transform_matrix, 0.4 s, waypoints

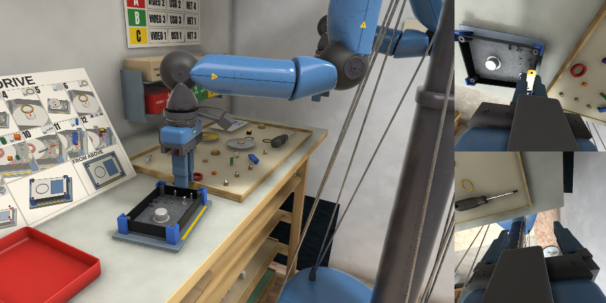R 220 -226 152, 0 0 -100, -6 -100 0, 94. L 340 414 64, 0 0 -100, 20 -98 0, 16. Base. Camera -31 899 360, 45 -82 -36, -87 -49 2
right matrix: 0.998 -0.057 -0.001 0.220 -0.057 -0.998 -0.003 -0.226 -0.001 0.003 -1.000 0.152; gripper: 0.094
left matrix: 0.980 0.198 0.000 0.340 0.198 -0.980 0.001 0.414 0.000 -0.001 -1.000 0.064; gripper: 0.016
base: 0.000 0.000 0.000

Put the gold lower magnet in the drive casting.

right matrix: 0.998 -0.057 -0.001 0.220 -0.057 -0.998 -0.003 -0.226 -0.001 0.003 -1.000 0.153
left matrix: 0.981 0.196 -0.003 0.340 0.196 -0.981 0.003 0.414 -0.002 -0.003 -1.000 0.062; gripper: 0.008
base: 0.000 0.000 -0.001
